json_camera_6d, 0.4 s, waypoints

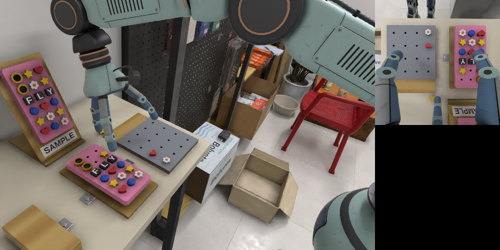R -152 7 606, 23 89 40, -85 38 -37, 142, tips 0 -82 147, 71 41 147, -71 41 147. Base. Camera 464, 15 -79 -60
{"arm": {"position": [-0.152, 0.007, 0.606], "rotation": [0.479, 0.255, -0.840, -0.847, 0.385, -0.367], "gripper": 0.142, "thumb": [0.000, -0.082, 0.147], "index": [0.071, 0.041, 0.147], "middle": [-0.071, 0.041, 0.147]}, "base": [0.000, 0.000, 0.000]}

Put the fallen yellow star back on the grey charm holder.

{"arm": {"position": [-0.165, 0.019, 0.617], "rotation": [0.479, 0.254, -0.840, -0.847, 0.385, -0.366], "gripper": 0.142, "thumb": [0.000, -0.081, 0.147], "index": [0.071, 0.041, 0.147], "middle": [-0.072, 0.042, 0.146]}, "base": [0.000, 0.000, 0.000]}
